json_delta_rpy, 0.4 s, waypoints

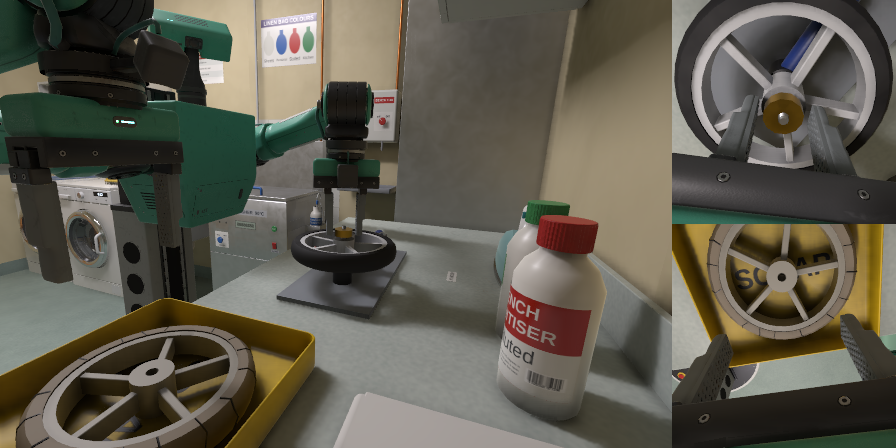R 446 -551 158, 1 0 -100, -7 -100 0, 89. L 553 -216 112, 0 -1 -100, 93 36 0, 41. Base. Camera 710 -753 248, -30 93 -22, 95 31 2

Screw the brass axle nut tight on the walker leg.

{"right": {"position": {"x": -0.2, "y": 0.2, "z": 0.2}}, "left": {"position": {"x": 0.0, "y": -0.1, "z": 0.1}, "rotation": {"roll": 0.0, "pitch": 0.0, "yaw": 48.0}}}
